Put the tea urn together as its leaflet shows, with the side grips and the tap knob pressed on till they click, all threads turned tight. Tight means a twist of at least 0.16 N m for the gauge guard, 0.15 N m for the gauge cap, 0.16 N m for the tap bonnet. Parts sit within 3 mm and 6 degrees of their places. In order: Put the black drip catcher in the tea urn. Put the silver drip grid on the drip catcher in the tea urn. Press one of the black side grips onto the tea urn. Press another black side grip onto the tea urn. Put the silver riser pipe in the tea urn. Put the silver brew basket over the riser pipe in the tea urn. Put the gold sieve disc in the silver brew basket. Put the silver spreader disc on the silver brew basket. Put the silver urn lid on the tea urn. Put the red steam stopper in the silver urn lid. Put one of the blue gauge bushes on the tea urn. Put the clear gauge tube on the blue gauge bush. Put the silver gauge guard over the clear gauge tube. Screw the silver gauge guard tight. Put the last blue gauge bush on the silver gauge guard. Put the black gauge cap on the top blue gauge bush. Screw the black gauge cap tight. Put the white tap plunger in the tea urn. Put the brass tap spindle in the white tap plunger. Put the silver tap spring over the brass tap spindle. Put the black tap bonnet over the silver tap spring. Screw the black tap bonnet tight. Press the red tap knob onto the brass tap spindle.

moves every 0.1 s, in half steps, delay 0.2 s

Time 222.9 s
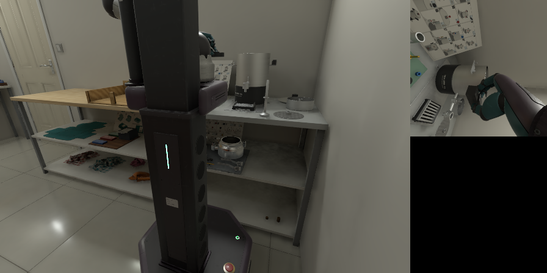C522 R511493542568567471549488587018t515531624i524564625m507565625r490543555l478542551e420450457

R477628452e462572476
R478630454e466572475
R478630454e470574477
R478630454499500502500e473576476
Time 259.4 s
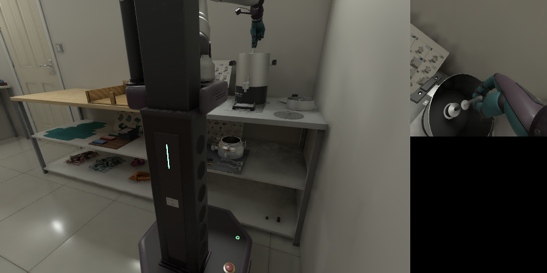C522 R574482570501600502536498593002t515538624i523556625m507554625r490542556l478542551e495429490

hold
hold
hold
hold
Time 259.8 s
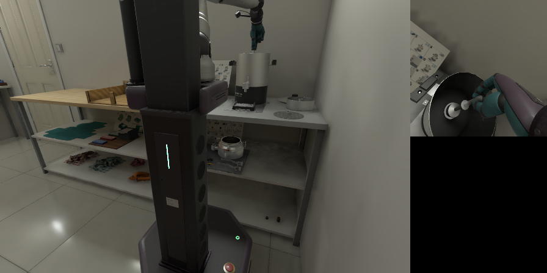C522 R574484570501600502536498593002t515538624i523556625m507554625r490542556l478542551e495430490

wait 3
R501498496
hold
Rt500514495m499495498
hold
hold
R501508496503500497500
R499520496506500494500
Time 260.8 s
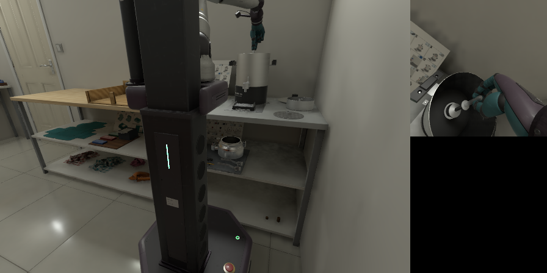C522 R574484570501600502536498593002t515538624i523556625m506554625r490542556l478542551e495430490

R499534496506500494500
R498542495505500493500
R499542496
R501536498
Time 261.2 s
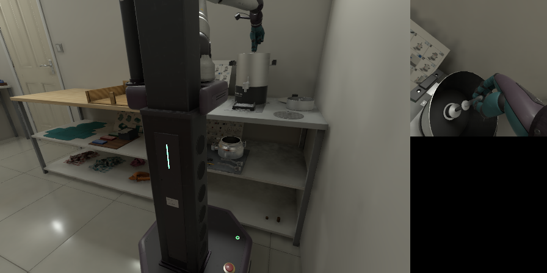C522 R574487570504600504536495593001t515539624i523556625m506554625r490542556l478542551e494429490

R501524498
hold
hold
hold
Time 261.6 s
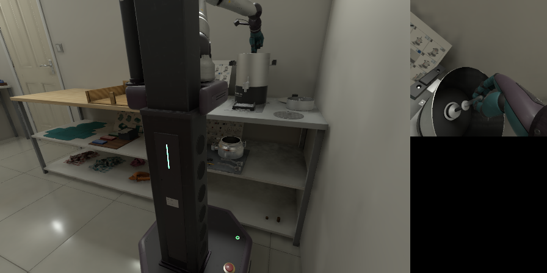C522 R574493570506600505536493593001t515539624i523556625m506554625r490542556l478542551e493429490

hold
hold
hold
R499502496504500501500
R499506496505500504500
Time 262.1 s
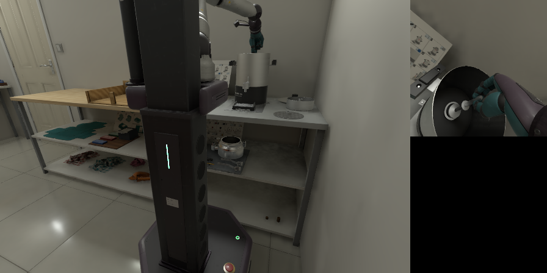C522 R574494570506600505536493593001t515539624i523556625m506554625r490542556l478542551e493430490

R499510496505500504500
R501512496
R501510498502500501500
hold
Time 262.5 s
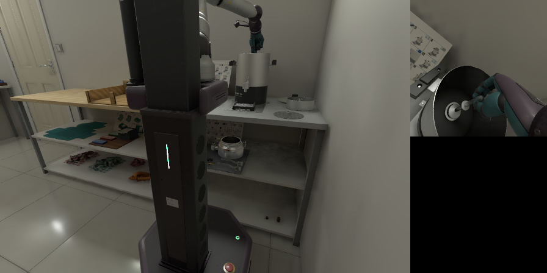C522 R574495569504600507536492593001t515539624i523556625m506554625r490542556l478542551e494429489

hold
hold
hold
R501502496
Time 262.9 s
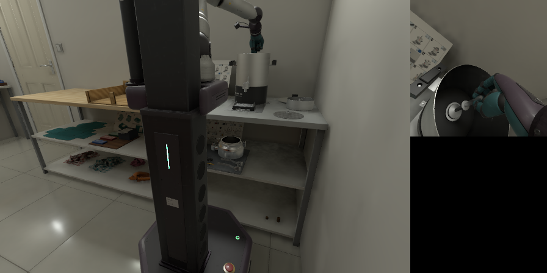C522 R574496570504600508536491593001t515539624i523556625m506554625r490542556l478542551e494429489

R501508496
R501510496
R501510498
hold
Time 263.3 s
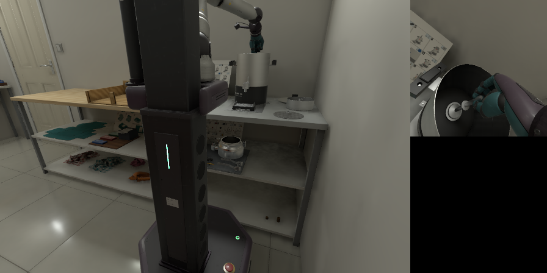C522 R574497569504600508536491593001t515539624i523556625m506554625r490542556l478542551e494429490

hold
R499500497
Rt501513495i498489495
hold
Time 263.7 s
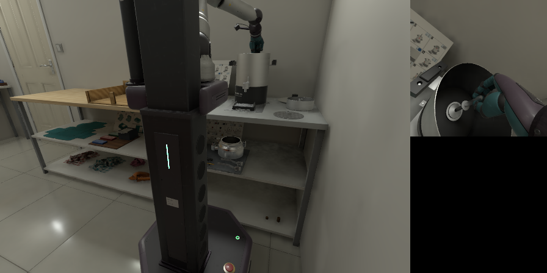C522 R574498570504600508536491593001t515539624i523556625m506554625r490542556l478542551e494429490

hold
Rt503515494i499493497m500493496
hold
hold
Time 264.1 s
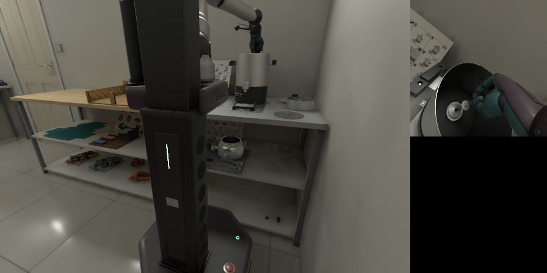C522 R574498570504600508536491593001t514538624i524555625m506554625r490542556l478542551e494429490

Rt501512496i498494498m500495497r500500501
Rt500503498i499500499m500502499r500500503l500499501
Rt500492500i499508500m500510500r500498508l500499504
Rt500489501i500509500m500511501l501498505
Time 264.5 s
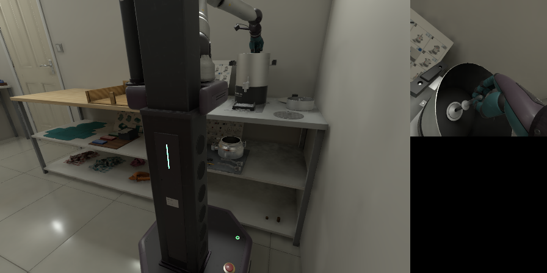C522 R574498570504600508536491593001t515539623i525556625m506554624r490542557l478542551e494429490

Rt500488502i500509501m501510502r500499503
Rt500494501i500504500m501504500r500500502l500500502
Rm500501500r500500502l500500502
hold
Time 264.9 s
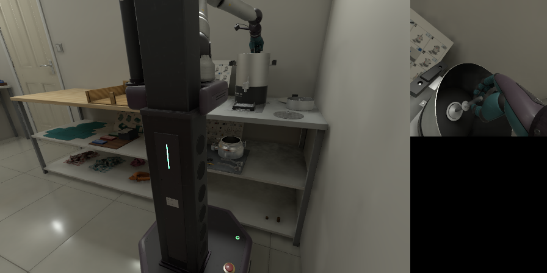C522 R574498569504600508536491593024t515528624i524566625m506566626r490540563l479540556e494429490

R501494496l500500502
R501484496r500500501e497504503
R501470496l500500501
R501456498
R501450498l501499501
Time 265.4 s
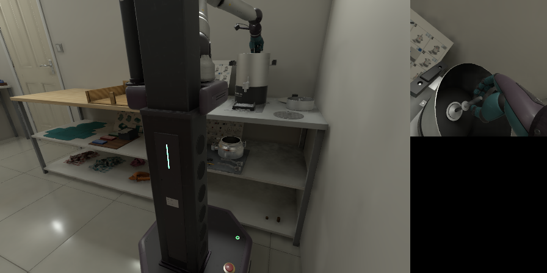C522 R574498569504600508536491593025t515527624i524566625m506566625r490540566l478540559e494429490

R501456498
R501468498
hold
hold
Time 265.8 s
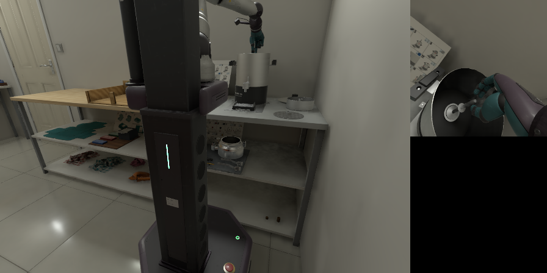C522 R574491569504600508536491593025t515527624i524566625m506566625r490540566l479539560e493429489

hold
hold
hold
hold
hold
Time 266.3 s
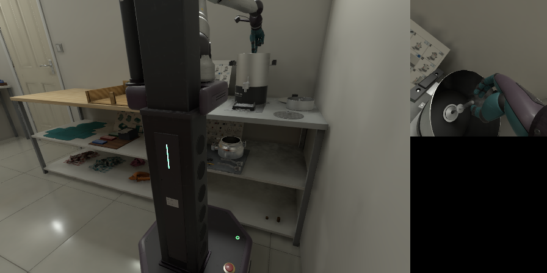C522 R574489570504600508536491593025t515527624i524566625m506566625r490540566l479539560e494428488

R514492484t500496500i500504500m500504500
R532484469
R559474446499500502500
R581466431497500501500e548496489
R599462418497500501500e561500489
R606466410497500501500e570502488
